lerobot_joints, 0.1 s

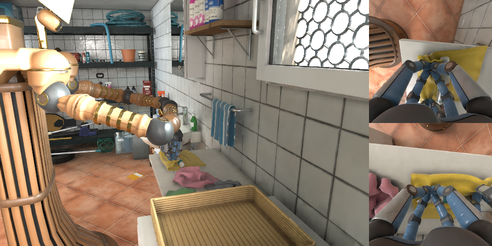R joints 33 74 -92 108 74 -93 28, 613 -47 55, 0 0 -100, 68 73 0, 2, tips 0 -11 179, 9 0 178, -1 11 178, -13 3 180. L joints 39 74 -93 110 73 -93 -62, 616 104 49, -1 1 -100, 69 73 0, 6, tips 0 12 178, 12 2 177, 0 -14 179, -15 -1 179. Torso joints 279. Base. Camera 264 -1393 611, 29 92 -25, 95 -31 -1
{"right_j1.pos": 32.6, "right_j2.pos": 73.6, "right_j3.pos": -92.0, "right_j4.pos": 107.9, "right_j5.pos": 73.7, "right_j6.pos": -92.9, "right_j7.pos": 28.2, "right_grip.pos": 1, "right_thumb_x.pos": 0.0, "right_thumb_y.pos": -10.5, "right_thumb_z.pos": 178.7, "right_index_x.pos": 8.8, "right_index_y.pos": 0.4, "right_index_z.pos": 178.3, "right_middle_x.pos": -0.9, "right_middle_y.pos": 11.4, "right_middle_z.pos": 178.0, "right_ring_x.pos": -12.7, "right_ring_y.pos": 2.8, "right_ring_z.pos": 179.6, "left_j1.pos": 39.0, "left_j2.pos": 73.6, "left_j3.pos": -93.3, "left_j4.pos": 109.7, "left_j5.pos": 73.4, "left_j6.pos": -93.0, "left_j7.pos": -62.5, "left_grip.pos": 3, "left_thumb_x.pos": 0.0, "left_thumb_y.pos": 11.6, "left_thumb_z.pos": 178.2, "left_index_x.pos": 12.5, "left_index_y.pos": 1.5, "left_index_z.pos": 177.2, "left_middle_x.pos": -0.4, "left_middle_y.pos": -14.2, "left_middle_z.pos": 178.6, "left_ring_x.pos": -15.4, "left_ring_y.pos": -1.0, "left_ring_z.pos": 179.2, "t1.pos": 279.4, "forward.pos": 0.0, "left.pos": 0.0, "turn_left.pos": 0.0}

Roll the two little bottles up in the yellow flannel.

{"right_j1.pos": 32.6, "right_j2.pos": 73.6, "right_j3.pos": -92.0, "right_j4.pos": 107.9, "right_j5.pos": 73.6, "right_j6.pos": -92.9, "right_j7.pos": 28.2, "right_grip.pos": 0, "right_thumb_x.pos": 0.0, "right_thumb_y.pos": 4.4, "right_thumb_z.pos": 169.5, "right_index_x.pos": -12.7, "right_index_y.pos": -0.2, "right_index_z.pos": 163.9, "right_middle_x.pos": 0.0, "right_middle_y.pos": -9.5, "right_middle_z.pos": 164.8, "right_ring_x.pos": 11.3, "right_ring_y.pos": 0.1, "right_ring_z.pos": 164.8, "left_j1.pos": 39.0, "left_j2.pos": 73.6, "left_j3.pos": -93.3, "left_j4.pos": 109.7, "left_j5.pos": 73.4, "left_j6.pos": -93.0, "left_j7.pos": -62.5, "left_grip.pos": 0, "left_thumb_x.pos": 0.0, "left_thumb_y.pos": 2.6, "left_thumb_z.pos": 173.7, "left_index_x.pos": 3.0, "left_index_y.pos": -0.5, "left_index_z.pos": 171.7, "left_middle_x.pos": -0.4, "left_middle_y.pos": -0.7, "left_middle_z.pos": 171.1, "left_ring_x.pos": 0.1, "left_ring_y.pos": 0.0, "left_ring_z.pos": 171.2, "t1.pos": 279.4, "forward.pos": 0.0, "left.pos": 0.0, "turn_left.pos": 0.0}
